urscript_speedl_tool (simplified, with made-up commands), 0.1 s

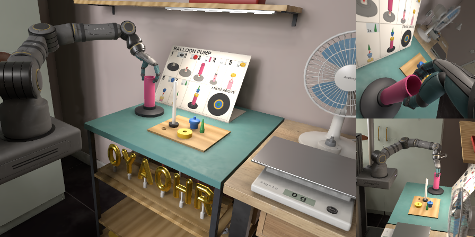R -106 267 1082, 0 100 0, 88 0 -47, 43, tips 7 8 104, 19 64 105, 4 63 105. Base. Camera 1300, 2 38 93, 100 -5 0

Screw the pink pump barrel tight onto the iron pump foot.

speedl(in_tool([-0.010, -0.006, -0.028, 0.00, 0.00, 0.00]), a=5)
rq_move(95)
set_thumb([0.010, -0.035, 0.000])
set_index([0.000, 0.033, 0.000])
set_middle([0.000, 0.044, -0.001])
set_base([0.000, 0.000, 0.00])
